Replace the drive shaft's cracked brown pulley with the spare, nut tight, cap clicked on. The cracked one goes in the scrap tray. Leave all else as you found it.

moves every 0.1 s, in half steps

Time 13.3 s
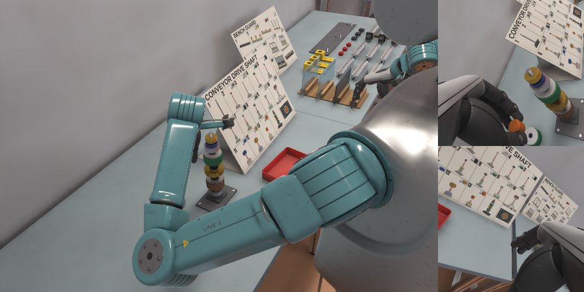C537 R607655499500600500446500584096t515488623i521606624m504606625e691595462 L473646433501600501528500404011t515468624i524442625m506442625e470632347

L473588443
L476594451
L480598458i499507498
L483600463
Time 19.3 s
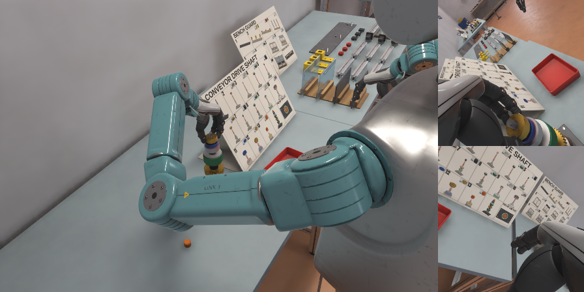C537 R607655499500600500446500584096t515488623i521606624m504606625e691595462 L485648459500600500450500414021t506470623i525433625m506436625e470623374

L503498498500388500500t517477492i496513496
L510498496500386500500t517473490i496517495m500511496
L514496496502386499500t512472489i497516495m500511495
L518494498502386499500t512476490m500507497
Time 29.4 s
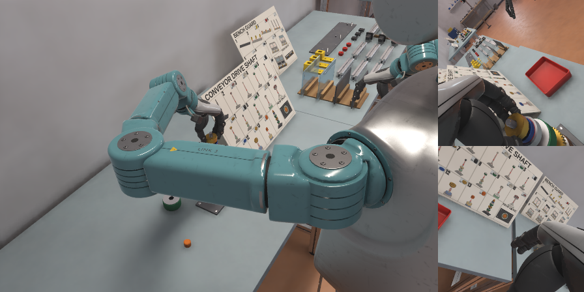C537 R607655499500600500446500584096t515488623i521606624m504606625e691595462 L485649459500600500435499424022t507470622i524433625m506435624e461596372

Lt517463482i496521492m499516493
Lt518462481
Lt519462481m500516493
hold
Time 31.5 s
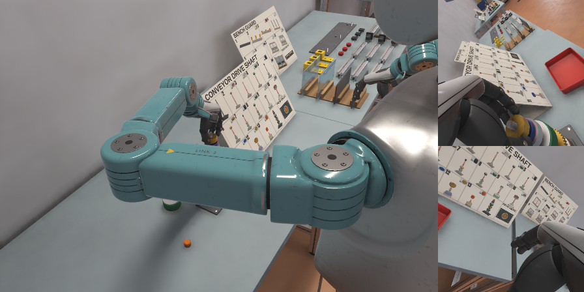C537 R607655499500600500446500584096t515488623i521606624m504606625e691595462 L485648459500600500459500409033t519478624i524427625m506433624e460594367

Lt498507500i500495500m501489501
Lt497505500i500499500m501492501
Lt497500500m500498501
L500500500498512501500
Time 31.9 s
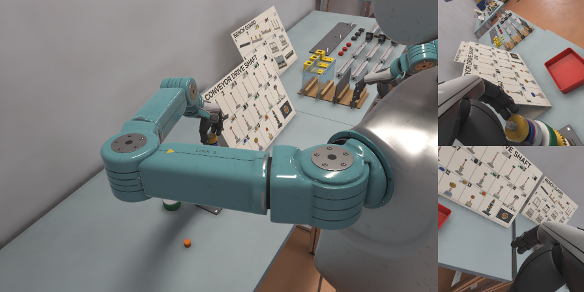C537 R607655499500600500446500584096t515488623i521606624m504606625e691595462 L485648459500600500458500409044t516483624i524424625m506424625e460594368

L500500500498528501500
L499500498498554501500
L497500499498578501500
L498500501499592498500t500494500i500506500m500505500e527514568
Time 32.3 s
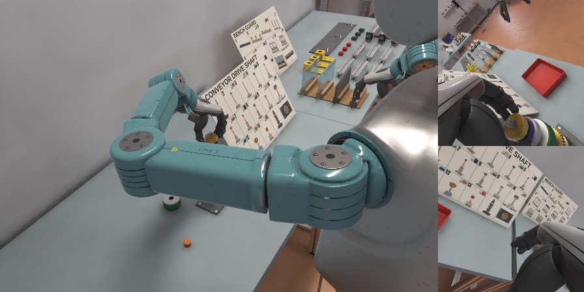C537 R607655499500600500446500584096t515488623i521606624m504606625e691595462 L485648458499600499423499436042t515482624i524425625m506425625e462597373

L501500502499598498500t500490500i500510500
L503498501500586500500t500496500i500505500m500505500
L503500501500562500500t500497500i500505500m500505500
L500500500498526501500t500502500i500501500m500502500
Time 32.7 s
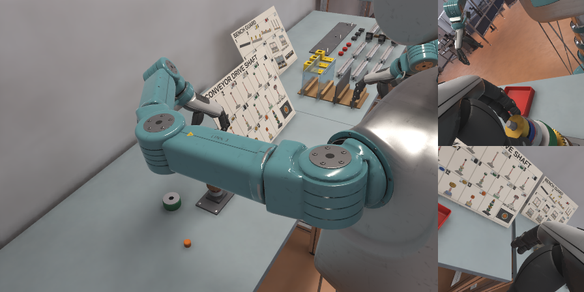C537 R607655499500600500446500584096t515488623i521606624m504606625e691595462 L485648459501600500401500484030t516477624i524432626m506432625e469598388

L498500501499490503500t500490498i499506499m500503499
L498500501499454503500t501479494i498510497m500507497e473494453
L497500499501424502500t502472491i498513496m500511495
L499500498501408502500t503474492i498513496
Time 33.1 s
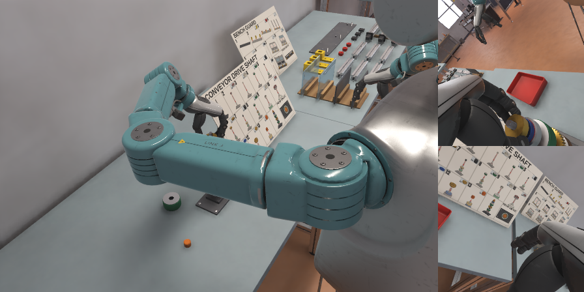C537 R607655499500600500446500584096t515488623i521606624m504606625e691595462 L485648458499600499415498448026t515474623i524433625m507433624e465597381

L498500501502404499500t503474492i498515496m499512496e468480423
L498500501502406499500
L500498500503412501500t504474491
L500500500503416501500
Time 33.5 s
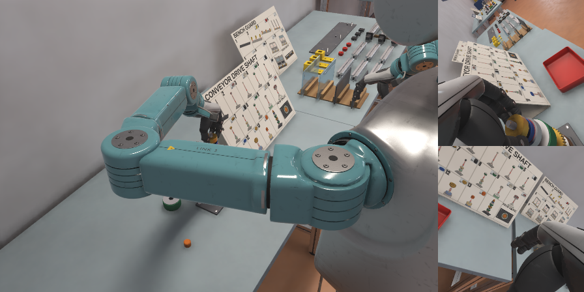C537 R607655499500600500446500584096t515488623i521606624m504606625e691595462 L485648458498600499465499406025t514474624i525434625m506433625e460592368

L500500500502416499500
L500500500500414500500
L501500502500410500500t504476492i497514495m500510496
L499500503502400499500t504478493i497513496
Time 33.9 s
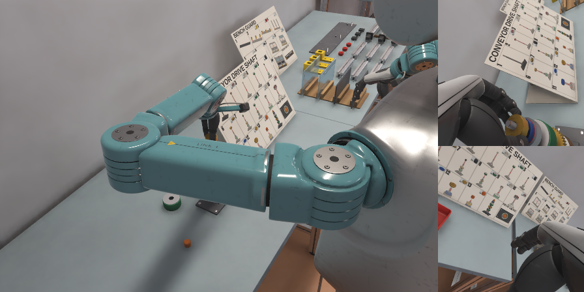C537 R607655499500600500446500584096t515488623i521606624m504606625e691595462 L485648458499600499528499404025t514474624i524434625m505433625e460590369

L499500503503392501500t504479493m500509496
L499500503501390502500t505479494i498512497m500509497
L499500503501388502500i498512496e542506587
L498498501500388500500t505476492i498513496m500510496
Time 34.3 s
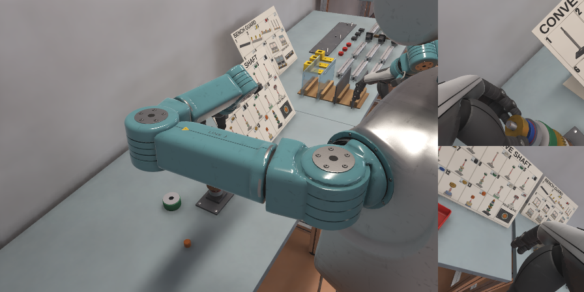C537 R607655499500600500446500584096t515488623i521606624m504606625e691595462 L485648458500600500583500444026t514475624i524434625m505434625e466592383

L500500500498388501500m501509496e556496588
L501500502498388501500t505476493m501509497e564470585
L501500502498390501500t505475492e570452579
L500500500498394501500t505474491i498513496m500510496e569456567
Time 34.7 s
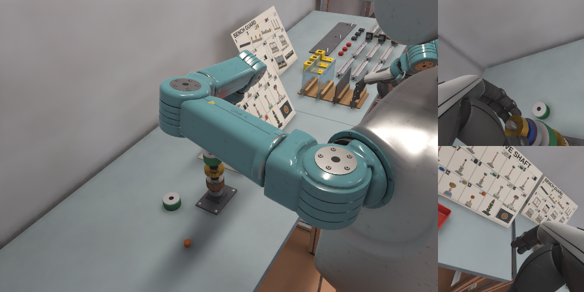C537 R607655499500600500446500584096t515488623i521606624m504606625e691595462 L485648458500600500595500530026t514474624i524434625m506433625e478587400

L500498500499404503500t504481495i498509497m500507497e562478556
L500498500500428500500t501495499i499503499m500502499e544494539
L500498500500452500500t500501500i500499500m500499500e531492523
L500498500500476500500t501502500i500499500m500499500
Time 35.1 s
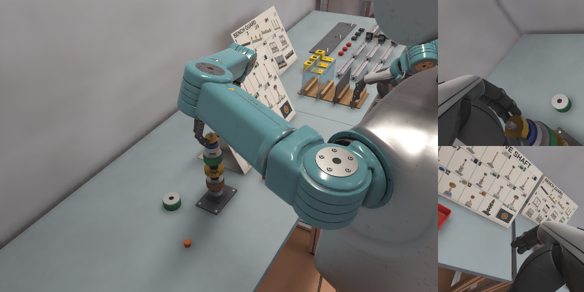C537 R607655499500600500446500584096t515488623i521606624m504606625e691595462 L485648458499600500572501570029t513476624i524433625m506432625e488584408

Lt501501500i500498500m500498500
Lt501502500i500497500m500498500
Lt500505500i500493500m500495500
Lt501504500
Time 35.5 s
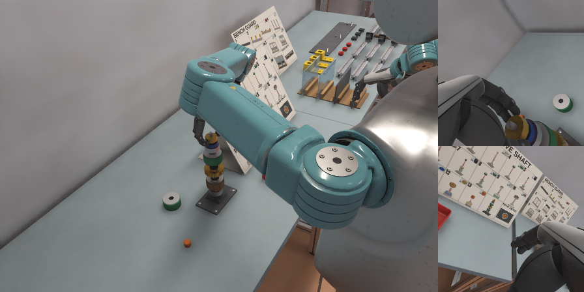C537 R607655499500600500446500584096t515488623i521606624m504606625e691595462 L485648459499600500571501570037t514480624i525428625m506428625e489583409

Li499496500
L500500500499510498500
L500500500499524498500
L500500500500548500500
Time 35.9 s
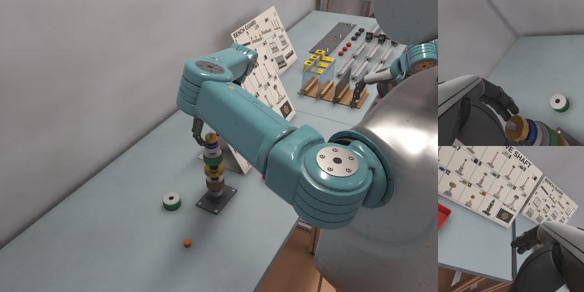C537 R607655499500600500446500584096t515488623i521606624m504606625e691595462 L485648459500600499579501561040t515481624i524426625m506426625e488583408

L500502500500576500500e466472469
L500500500500594500500
L500500500499604498500
L500498500499608498500e447468436
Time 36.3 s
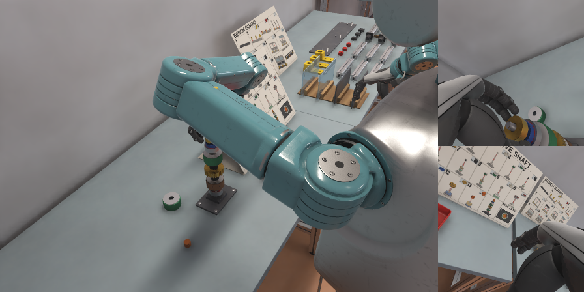C537 R607655499500600500446500584096t515488623i521606624m504606625e691596462 L485648459500600499600500495040t515481624i524426625m506426625e479577399

L499500498500608500500
L500500500500608500500
L500500500499610498500e450498418
L499500498499610498500
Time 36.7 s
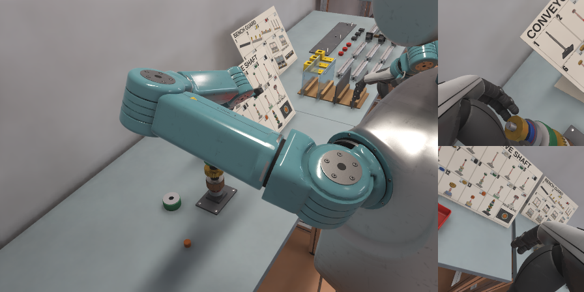C537 R607655499500600500446500584096t515488623i521606624m504606625e691596462 L485648459499600499566500425040t515481624i524426625m506426625e468574383

L499500498499610498500e465498423
L499502498499598498500
L498500501501580497500e490490466
L497500502501568497500
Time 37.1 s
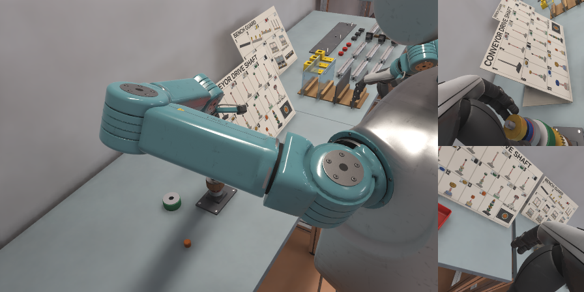C537 R607655499500600500446500584096t515488623i521606624m504606625e691595462 L486648458499600499505499400040t515481624i524426625m506426625e463573371

L495498503500564500500
Re502500499 L497498502500562500500e487542491
L498500501500564500500e485572491
L497502499500566500500e490578504
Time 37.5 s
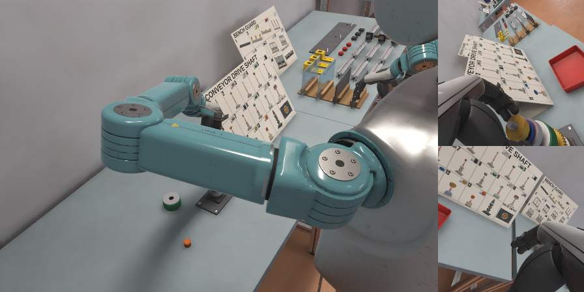C537 R607655499500600500446500584096t515488623i521606624m504606625e691595462 L485648459499600499460499409040t515481624i524426625m506426625e461581369

L500502500500578500500e501582521
L500502500499592498500
L500502500499598498500t500495500i500505500m500504500
L501500502500598500500
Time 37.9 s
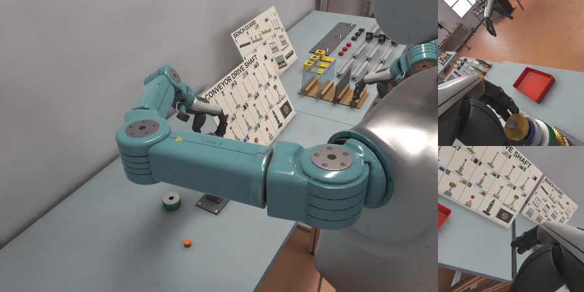C537 R607655499500600500446500584096t515488623i521606624m504606625e691595462 L485648459500600500412500452036t515479624i524428625m506428625e463594378

L503500501500582500500i500505500m500504500
L503500501498560501500t500497500i500505500m500504500
L500500500499524503500t500497500m500504500
L498500501499488503500t500495499i500502499m500502499
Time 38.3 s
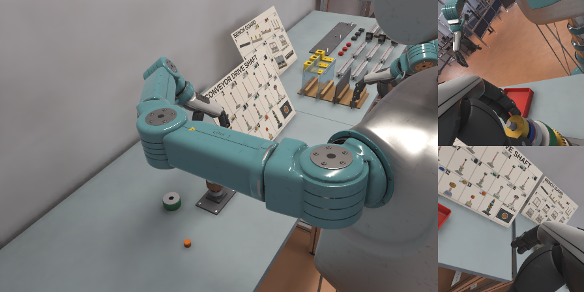C537 R607655499500600500446500584096t515488623i521606624m504606625e691595462 L486648459500600500402500482029t515476624i524433626m506432625e470596389

L498500501499454503500t501483496i499507498m500506498
L498500501499426503500t502473491i498513496m500511495e462488429
L498498501501410502500t503472490i498514496m499512495
L500498500503406501500t503472490i498516495m499514495e468470428
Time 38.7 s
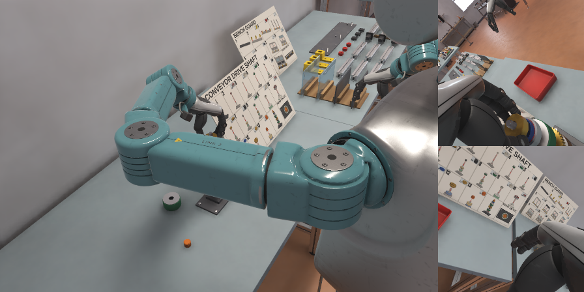C537 R607655499500600500446500584096t515488623i521606624m504606625e691595462 L485648458499600499425498434025t515473624i524433625m506433624e463594377

L498498501503408501500
L498498501502416499500e488456463
L500498500502420499500
L500500500502422499500
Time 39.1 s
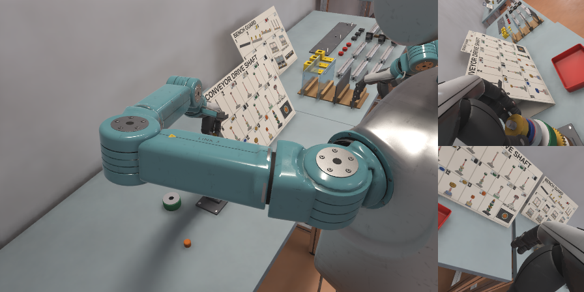C537 R607655499500600500446500584096t515488623i521606624m504606625e691596462 L485648458499600499476499403025t515473624i524434625m506434625e460585368

L500500500502420499500t503473491i497515496m500512496e501496502
L501498502500418500500t503474492i497514496
L499498503500410500500t504476492m500511496
L499500503501398502500t503479494i498512497m500510496
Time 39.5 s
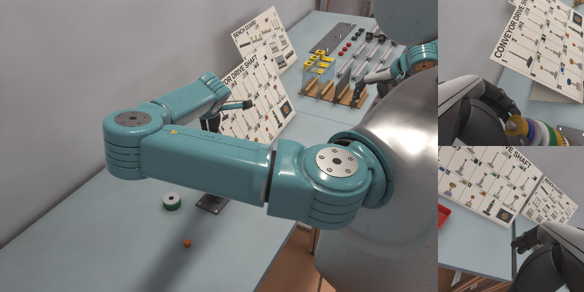C537 R607655499500600500446500584096t515488623i521606624m504606625e691595462 L485648458500600499537499407025t515474624i524433625m506434625e461585371

L499498503503390501500t503482495i499509497m500508497
L499498503503388501500t502485496i499508498m500506498e538498582
L498500501501388502500t502486497i499507498
L500498500499388503500t503484496i499508498
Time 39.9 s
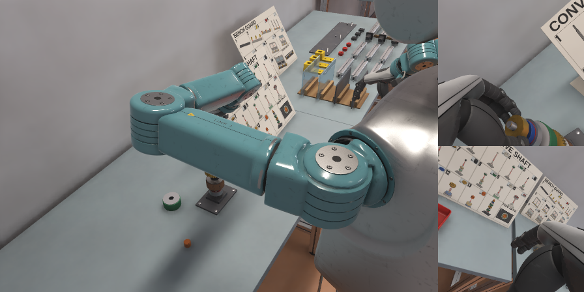C537 R607655499500600500446500584096t515488623i521606624m504606625e691595462 L485648458500600500589500454026t514475624i524434625m506434625e468586386

L501500502498388501500t504479494i498510497m500508497e558508584
L501500502498388501500t504477493i498511497m500509496e568478580
L500500500498392501500t504476493m500510496e571462571
L500498500501398502500t504476492i498512496e564482559
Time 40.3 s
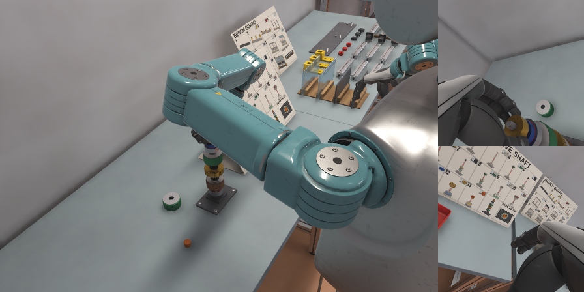C537 R607655499500600500446500584096t515488623i521606624m504606625e691595462 L485648458500600499595501531025t514474624i524434625m506434625e481583402

L500498500501416502500t502488497i499506498m500505498
L500498500500440500500t500501500i500500499m499500500e536504530
L500498500499464498500t500501500i500499500m500499500
Lt501501500i500498500m500498500
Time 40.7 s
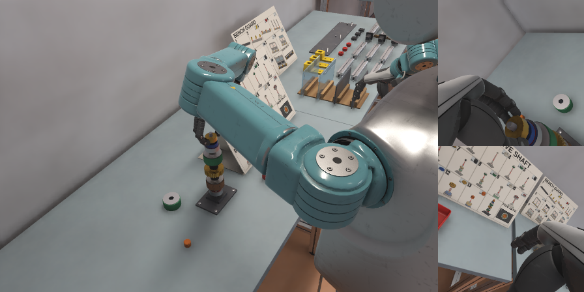C537 R607655499500600500446500584096t515488623i521606624m504606625e691595462 L485648459499600500570501571029t513476624i524433625m506432625e489583409

Lt501501500i500498501m500498500
Lt501503500i500497500m500497500
Lt501505500i500494500m500495500
Lt501504500i500495500
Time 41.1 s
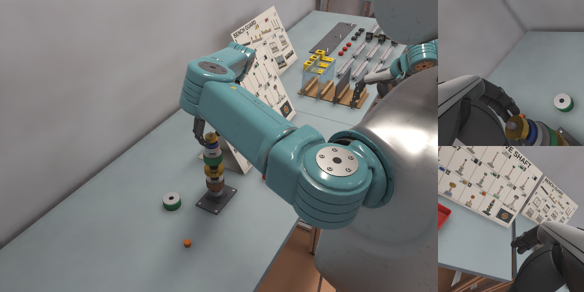C537 R607655499500600500446500584096t515488623i521606624m504606625e691595462 L485648458499600499570501571035t514479624i524429625m506429625e489584409

Lm501497500
L500500500500502500500
L500500500500516500500e495488496
L500500500500536500500
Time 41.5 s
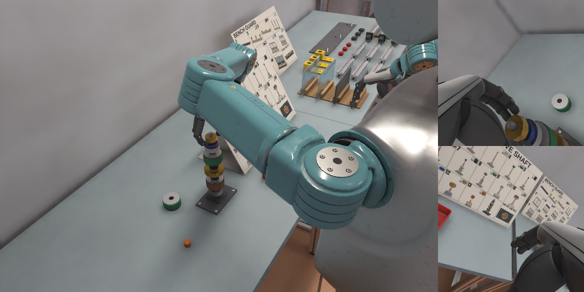C537 R607655499500600500446500584096t515488623i521606624m504606625e691595462 L485648459499600499576501565041t515481624i524426625m507426625e488583408

L500500500500562500500
L500500500500586500500
L500500500499600498500e453464449
L500500500499606498500
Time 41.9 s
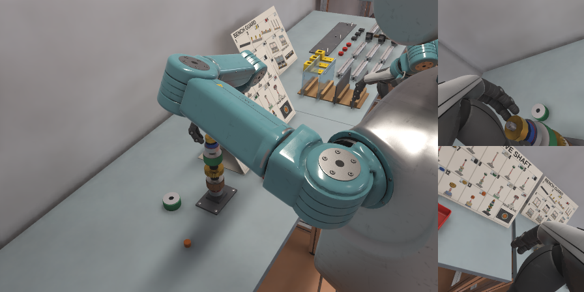C537 R607655499500600500446500584096t515488623i521606624m504606625e691595462 L485648459500600499600500507041t515481624i524426625m507426625e481577401

L500500500500610500500
L500500500500610500500e447480425
L499500498499610498500
L500500500499610498500
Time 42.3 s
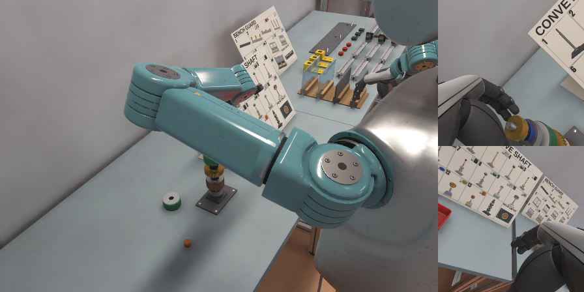C537 R607655499500600500446500584096t515488623i521606624m504606625e691596462 L485648459499600499574500432041t515481624i524426625m507426625e470573386

L499500498499610498500e459506422
L499500498499606498500
L497500499501590497500e486488456
L497500502501572497500
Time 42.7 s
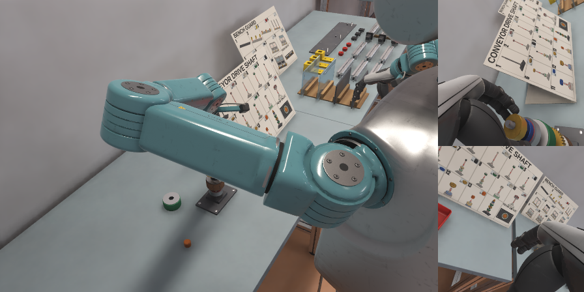C537 R607655499500600500446500584096t515488623i521606624m504606625e691595462 L486648458499600499511499401041t515481624i524426625m507426625e463572372

L498498504499564498500
L497498502500562500500e489532490
L498500501500562500500e484560486
L497502499500564500500e486576493
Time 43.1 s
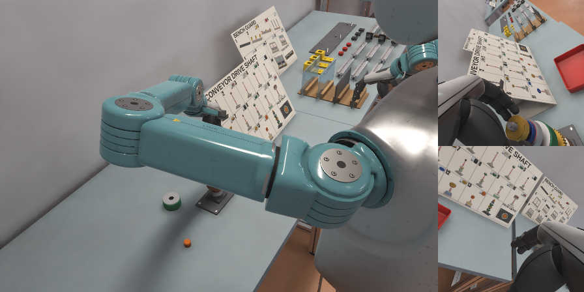C537 R607655499500600500446500584096t515488623i521606624m504606625e691595462 L485648459499600499472499404041t515481624i524426625m507426625e461578370

L497502499500570500500e495576510
L500502500500582500500e505578530
L500500500500594500500t500497500i500503500m500503500
L500502500499598498500t500494500i500505500m500505500
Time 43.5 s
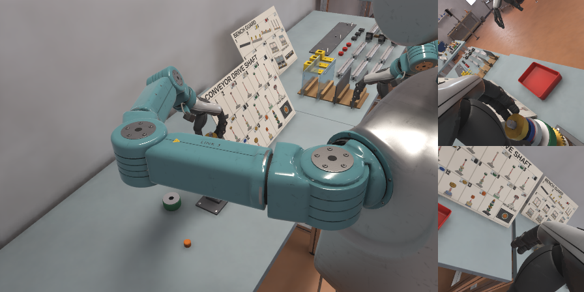C537 R607655499500600500446500584096t515488623i521606624m504606625e691596462 L485648458499600499418499442038t515480624i524427625m507427625e462593375

L501500502500594500500t500495500i500505500m500505500
L503500501500574500500t500496500i500505500m500505500
L500500500498548501500t500496500i500504500m500504500
L500500500499510503500t500496499i499502499m500502499
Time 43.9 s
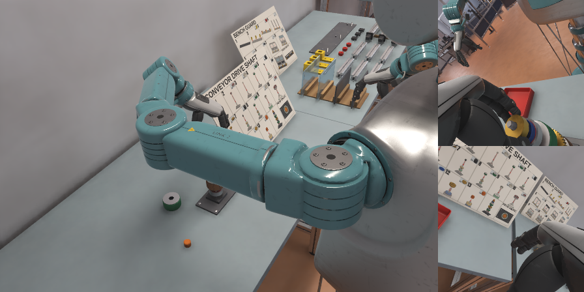C537 R607655499500600500446500584096t515488623i521606624m504606625e691596462 L485648459501600500401500485029t515476624i524432626m507432625e469596389

L500500500499476503500t501484496i499507498m499506497
L498500501499440503500t502473491i498512496m499511495e467488445
L498500501501416502500t503471490i498514496m499513495
L500498500503408501500t503471490i498515496m500514496
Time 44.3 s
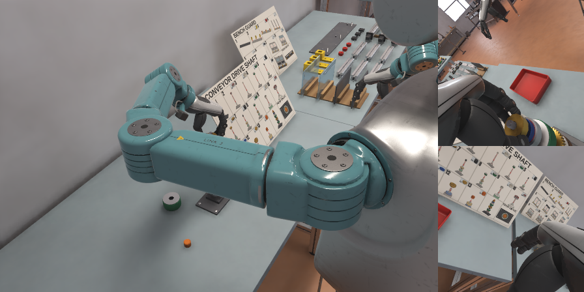C537 R607655499500600500446500584096t515488623i521606624m504606625e691596462 L485648458499600499414498449025t515473624i524433625m506433624e464594379

L498498501502408499500e474464433
L498498501500412500500m500513495
L500500500500418500500t503472490
L500500500502424499500t502476492i498512496m499511495
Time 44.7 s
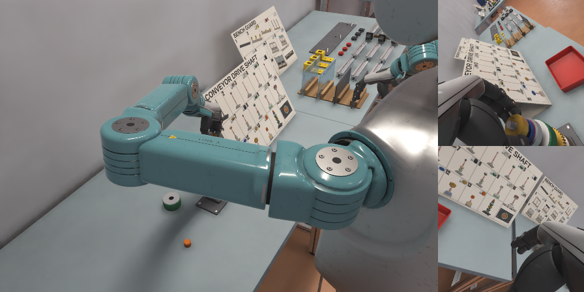C537 R607655499500600500446500584096t515488623i521606624m504606625e691595462 L485648458499600499468498405025t515474624i525434625m506434625e460586369

L500500500502424499500t502480494i498510497m500508497
L500500500500420500500t502483496i498508498m500507498e502500506
L501500502500416500500t502485496m500507498
L499500503503406501500i498508498
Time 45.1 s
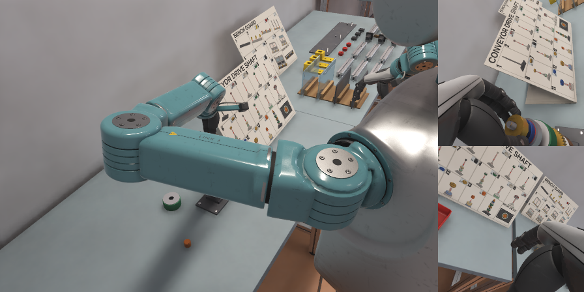C537 R607655499500600500446500584096t515488623i521606624m504606625e691596462 L485648458500600499526499403026t515474624i524433625m506433625e460585369

L498500501503396501500t502485496e523500561
L499498503501388502500t503481495i498509498m500509497
L499498503500386500500t503477493i498511497m500510496e543502589
L498500501501388502500i498512497m500511496
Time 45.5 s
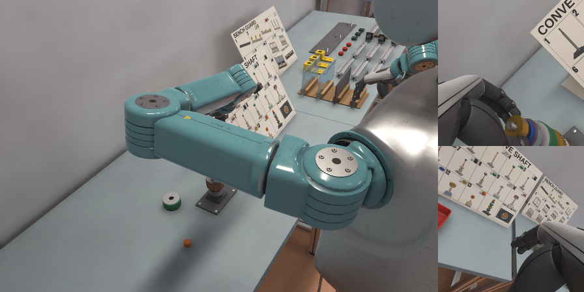C537 R607655499500600500446500584096t515488623i521606624m504606625e691596462 L485648458500600500587500451026t514474624i524434625m506434625e466585383

L498500501501388502500i499511497m500510496e554510584
L500500500498388501500t503478493i499510497e563496583
L500500500498388501500t503479493m499509496e571470578
L500500500498392501500t504480494i498509497m499508497e572466568
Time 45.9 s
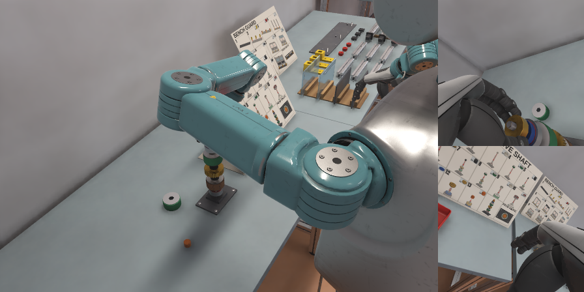C537 R607655499500600500446500584096t515488623i521606624m504606625e691595462 L485648459499600500596501528025t514474624i524434625m506434625e478584400

L500498500500400500500t503484496i498507498m500506498
L500498500500422500500t501494499i500502499m500502499
L500498500500448500500t500501500i501500500m501500500e531506526
L500498500500472500500i500499500m500499500
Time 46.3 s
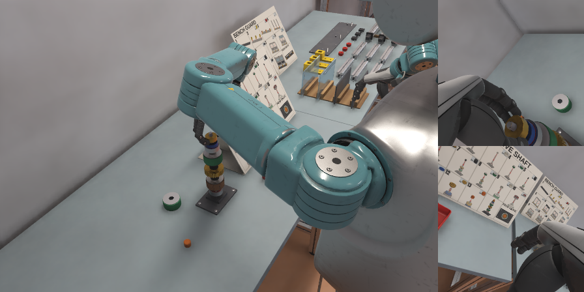C537 R607655499500600500446500584096t515488623i521606624m504606625e691595462 L485647459499600500571501570029t513476624i525433625m506432625e488584408

Lt501501500i500498500m500498500
L502502499499498498500t501501500i500497500m500498500
Lt501504500i500494500m500495500
Lt501505500m500495500
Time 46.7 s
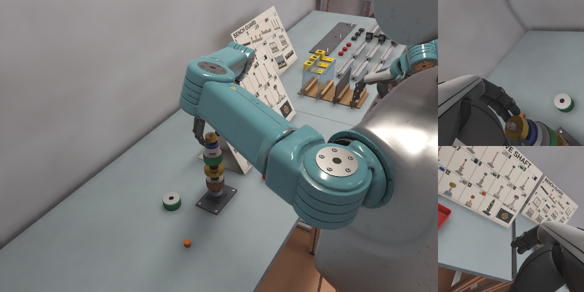C537 R607655499500600500446500584096t515488623i521606624m504606625e691595462 L485647458499600500569501572034t514478624i525430625m506429625e489584409

Lt501503500i499496500
L501500502500502500500
L501500502500514500500
L500500500500532500500
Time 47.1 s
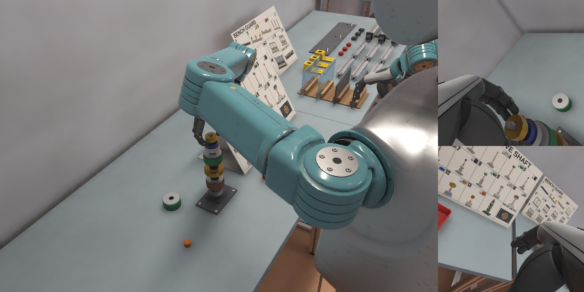C537 R607655499500600500446500584096t515488623i521606624m504606625e691595462 L485648459499600500574501567040t515481624i524426625m506426625e488583409

L499500498500558500500
L500500500498582501500e466466465
L500498500497598499500
L500498500499606498500
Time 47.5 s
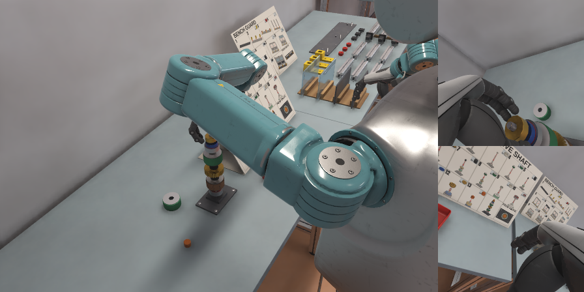C537 R607655499500600500446500584096t515488623i521606624m504606625e691595462 L485647459499600499599501511040t515481624i524426625m506426625e481577402

L500502500499610498500e442474432
L500500500499610498500
L500500500499610498500
L500498500500610500500e449494414
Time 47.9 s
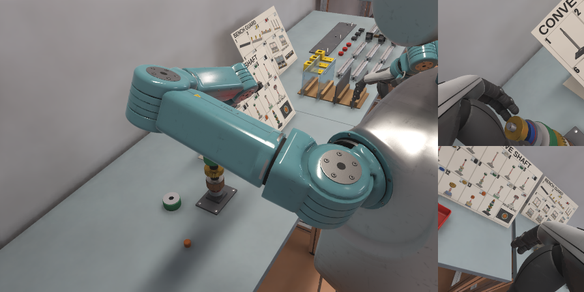C537 R607655499500600500446500584096t515488623i521606624m504606625e691596462 L485648459499600499577500436040t515481624i524426625m506426625e470574386

L499500498499610498500
L499500498499608498500
L497502499501592497500e482494450
L497500502501574497500
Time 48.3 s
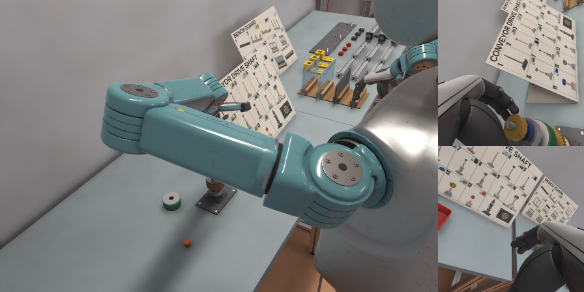C537 R607655499500600500446500584096t515488623i521606624m504606625e691595462 L485648458499600499514499401040t515481624i524426625m506426625e463574372

L497498502499566498500
L497498502500564500500
L497500502500564500500e487552487
L498502501500564500500e486574493
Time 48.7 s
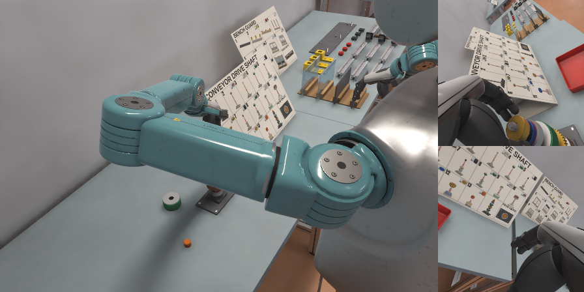C537 R607655499500600500446500584096t515488623i521606624m504606625e691595462 L485647459499600499468499405040t515481624i524426625m506426625e461577370

L499502498499570498500e494580509
L500500500499582498500e505580526
L500502500500594500500t501497500i500502500m500502500
L500502500500598500500t501494500i500505500m500505500
